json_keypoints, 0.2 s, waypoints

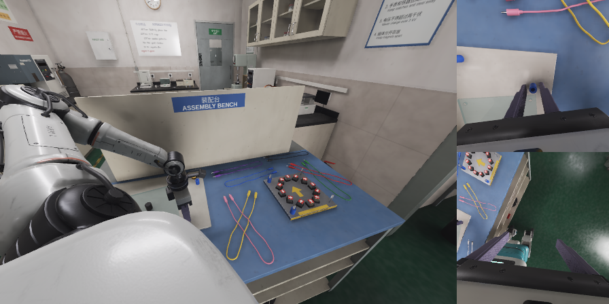R 335 -164 525, 0 0 -100, 0 -100 0, 128. L 214 486 33, 0 0 -100, -16 -99 0, 34. Base. Head 54 32. Camera 123 72 575, 50 68 -53, 81 -59 0
{"right": {"points": [335.1, -163.8, 644.6, 335.1, -89.7, 524.6, 335.1, -237.7, 524.6]}, "left": {"points": [214.3, 486.4, 152.5, 210.0, 459.6, 32.6, 218.4, 512.6, 32.4]}, "base": [0.0, 0.0, 0.000], "head": [0.938, 0.558]}

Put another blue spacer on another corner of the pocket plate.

{"right": {"points": [335.1, -163.8, 644.6, 335.1, -89.8, 524.6, 335.1, -237.8, 524.6]}, "left": {"points": [214.3, 486.5, 151.2, 210.0, 459.8, 31.3, 218.4, 512.8, 31.2]}}
